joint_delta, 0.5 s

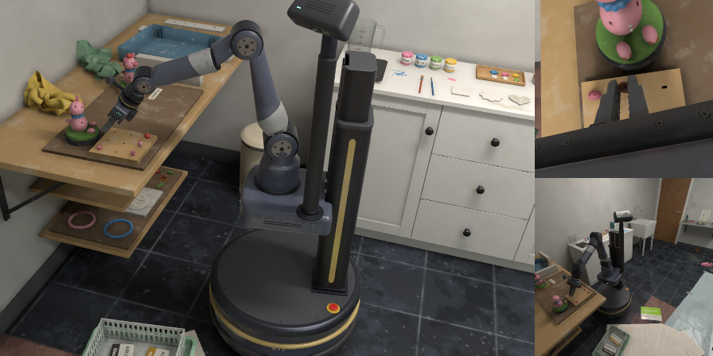R joints -9 24 85 -7 34 15, 620 74 73, 60 3 -80, -1 -100 -4, 13. Torso joints 292. Base. Camera -21 1722 1095, 6 -82 -57, -99 -10 5

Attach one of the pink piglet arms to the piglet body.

R549512432604584576497 B500500500
